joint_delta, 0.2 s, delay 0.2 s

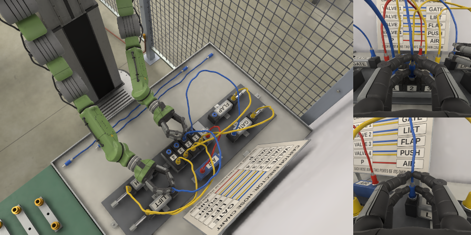R joints 5 31 -3 48 133 -29 -31, 809 -177 102, 97 25 2, 25 -97 1, 0, tips 19 -7 147, 18 8 147, -18 12 146, -18 -12 146. L joints -29 -4 36 46 60 37 14, 682 2 96, 100 1 1, 1 -100 -1, 0, tips 18 7 147, 18 -7 146, -18 -10 144, -18 11 145. Torso joints 748. Base. Camera 948 -294 1159, -29 28 -91, 67 74 1

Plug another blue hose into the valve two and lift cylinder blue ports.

R533332606644285489723523t500488499i500511499m500507500r500492501 L538420473640376365653520t500511500i500490500m500491503r500507502 B500500500
